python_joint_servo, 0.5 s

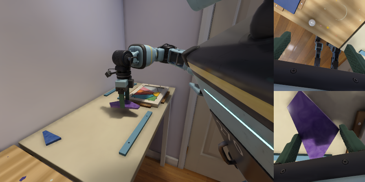R joints 134 73 -100 123 -85 90 55, 417 -343 63, 0 1 -100, -9 -100 -1, 78. L joints 152 36 -95 86 -66 105 -128, 523 208 272, 0 0 -100, 0 -100 0, 110. Torso joints 353. Base. Camera 306 192 336, 9 -92 -37, -100 -9 -1
right.servo_j([2.335, 1.273, -1.738, 2.155, -1.483, 1.570, 0.967])
right.gripper.move(0.078)
left.servo_j([2.650, 0.626, -1.656, 1.500, -1.145, 1.829, -2.229])
left.gripper.move(0.110)
torso.move(0.353)
base.move(0.000, 0.000, 0.000)

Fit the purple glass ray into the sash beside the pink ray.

right.servo_j([2.326, 1.620, -1.673, 2.153, -1.511, 1.674, 0.926])
right.gripper.move(0.072)
